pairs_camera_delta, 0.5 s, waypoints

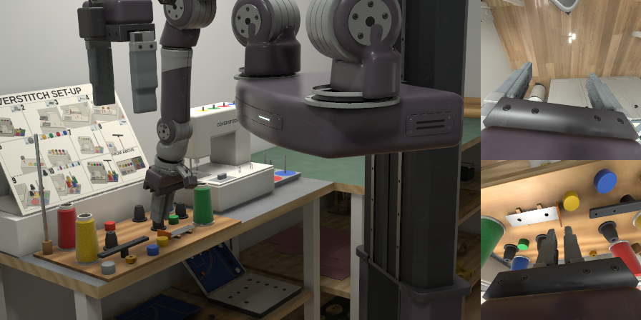R -191 131 1530, -20 90 39, -61 20 -76, 16. L -148 -78 818, 3 97 22, 63 15 -76, 94. Base. Camera 537, -3 -97 -23

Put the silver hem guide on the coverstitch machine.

R: position x=+0 y=+34 z=+8 rotation rx=-0.3 ry=-0.1 rz=+0.3 | L: position x=+0 y=+0 z=+1 | base forward=+0 left=+0 turn_left=+0.0
